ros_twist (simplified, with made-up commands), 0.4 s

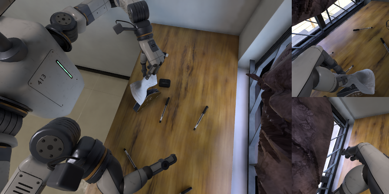R 531 -202 390, 86 36 -37, 21 -90 -38, 96, tips 15 -12 123, 21 106 124, 4 106 125, -13 107 122, -28 104 102. L 375 140 222, -16 -33 -93, -89 46 -1, 0, tips 15 -38 125, 17 -52 126, 6 -45 63, -10 -43 56, -22 -42 51. Camera 497 -174 730, -17 40 -90, 96 28 -6

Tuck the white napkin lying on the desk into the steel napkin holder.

right_twist: {linear: {x: 0.000, y: 0.000, z: 0.000}, angular: {x: 0.00, y: 0.00, z: 0.00}}
right_gripper: {position: 0.096}
right_thumb: {thumb_x: 0.000, thumb_y: 0.000, thumb_z: 0.000}
right_index: {index_x: 0.000, index_y: 0.000, index_z: 0.000}
right_middle: {middle_x: 0.000, middle_y: 0.000, middle_z: 0.000}
right_ring: {ring_x: 0.000, ring_y: 0.000, ring_z: 0.000}
right_little: {little_x: 0.000, little_y: 0.000, little_z: 0.000}
left_twist: {linear: {x: 0.003, y: 0.004, z: -0.001}, angular: {x: 0.00, y: 0.00, z: -0.05}}
left_gripper: {position: 0.000}
left_thumb: {thumb_x: 0.000, thumb_y: 0.000, thumb_z: 0.000}
left_index: {index_x: 0.000, index_y: 0.000, index_z: 0.000}
left_middle: {middle_x: 0.000, middle_y: 0.000, middle_z: 0.000}
left_ring: {ring_x: 0.000, ring_y: 0.000, ring_z: 0.000}
left_little: {little_x: 0.000, little_y: 0.000, little_z: 0.000}
